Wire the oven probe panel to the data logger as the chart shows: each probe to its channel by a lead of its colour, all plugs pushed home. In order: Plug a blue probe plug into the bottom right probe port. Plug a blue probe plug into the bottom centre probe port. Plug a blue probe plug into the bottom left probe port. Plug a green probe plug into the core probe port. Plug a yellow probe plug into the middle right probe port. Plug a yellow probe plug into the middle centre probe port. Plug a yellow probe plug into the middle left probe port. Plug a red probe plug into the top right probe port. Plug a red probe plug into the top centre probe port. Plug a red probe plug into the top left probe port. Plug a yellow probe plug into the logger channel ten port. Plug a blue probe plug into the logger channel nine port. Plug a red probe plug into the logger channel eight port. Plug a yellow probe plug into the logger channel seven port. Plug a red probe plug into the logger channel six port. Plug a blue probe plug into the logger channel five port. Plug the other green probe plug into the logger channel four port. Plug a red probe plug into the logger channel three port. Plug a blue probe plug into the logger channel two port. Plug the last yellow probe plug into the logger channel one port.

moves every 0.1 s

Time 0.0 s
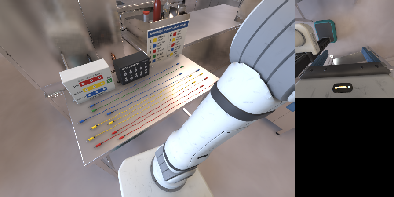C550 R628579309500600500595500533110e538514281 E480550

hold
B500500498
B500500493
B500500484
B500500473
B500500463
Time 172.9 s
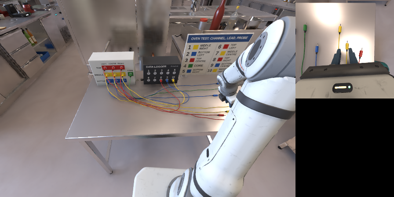C546 R619630365550586509517501401025e556521295 E503546

R512518496500509499500
R506513499
hold
R500499500500500500500
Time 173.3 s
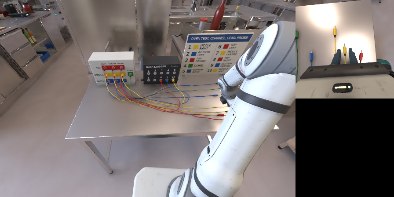C546 R623636363551586504507501400025e559524299 E503546

R499499500
hold
hold
hold
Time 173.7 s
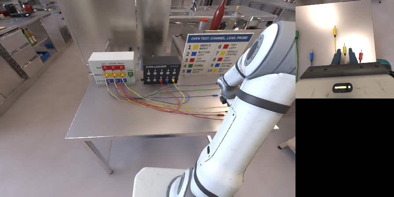C546 R623636363551586504507501400025e559524299 E503546

R503507501500501500500
R505514502500502500500
R505517502500502500500
R504516501500502500500
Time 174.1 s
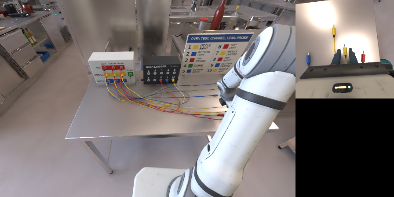C546 R625642363551586503504501400025e561526303 E503546

R502514500
R501512501
R500508500
R500504499
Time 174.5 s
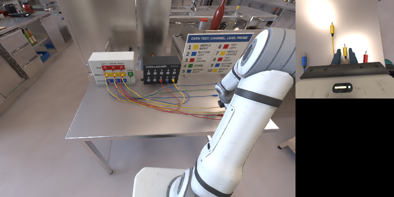C546 R626646364551586502503501400024e563528306 E503546

R500502499
hold
R500502500500500500476
hold
hold
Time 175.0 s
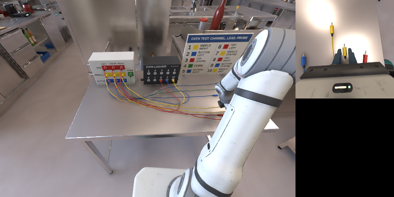C546 R625646363551586502503500400017e563528306 E503546

R500502501500500501500
hold
hold
hold
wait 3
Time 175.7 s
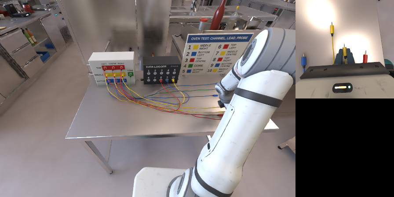C546 R625646363551586502503500400013e563528306 E503546

R496490501500497500500
R490477503500494500500
R478471507500490500500
R466474513500486500500
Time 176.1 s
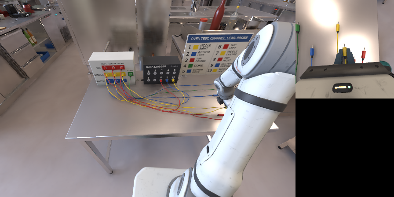C546 R619637366551586508515500401013e558524301 E503546

R458476519500483500500
R453476521500481501500
R451477521500480501500
R451478521500480500500
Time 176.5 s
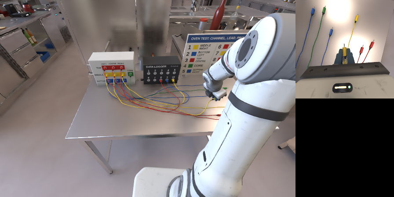C546 R601628374547586520538500408013e549520293 E503546

R451480521500481500500
R450483521500481501500
R450487522500480501500
R450491522501480500500
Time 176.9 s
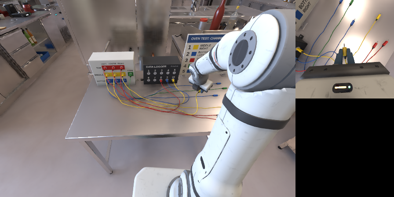C546 R577620385538586534566500425013e542518288 E503546

R450496521501481500500
R449500521500481501500
R449505521500480501500
R449509521500480501500
